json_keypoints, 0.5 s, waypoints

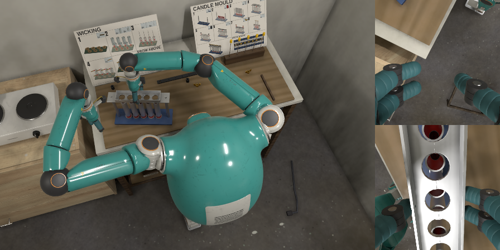R 376 228 1070, 2 1 -100, 96 -29 2, 48, tips 0 -32 145, 12 33 147, -12 33 146. L 245 419 1124, 0 0 -100, -91 -42 0, 35, tips 0 27 146, 12 -25 147, -12 -25 146. Base. Camera -417 200 2193, 46 -11 -88, -27 -96 -2
{"right": {"points": [373.5, 227.6, 1190.3, 343.8, 238.2, 1069.7, 408.5, 218.5, 1071.0], "thumb": [0.0, -32.3, 145.0], "index": [11.5, 32.5, 146.7], "middle": [-11.5, 32.5, 146.4]}, "left": {"points": [244.4, 418.5, 1244.2, 220.0, 407.1, 1124.0, 269.7, 430.3, 1124.3], "thumb": [0.0, 26.7, 145.7], "index": [11.5, -25.4, 146.8], "middle": [-11.5, -25.1, 146.1]}, "base": [0.0, 0.0, 0.000]}

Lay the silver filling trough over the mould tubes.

{"right": {"points": [372.8, 228.7, 1175.8, 350.0, 237.3, 1055.3, 400.9, 221.8, 1056.3], "thumb": [0.0, -5.5, 135.5], "index": [11.5, 10.2, 140.8], "middle": [-11.5, 11.2, 140.6]}, "left": {"points": [244.3, 418.2, 1244.4, 219.9, 406.8, 1124.3, 269.7, 430.1, 1124.5], "thumb": [0.0, 26.7, 145.8], "index": [11.5, -24.8, 146.9], "middle": [-11.5, -24.6, 146.1]}, "base": [-0.1, -0.2, 0.000]}
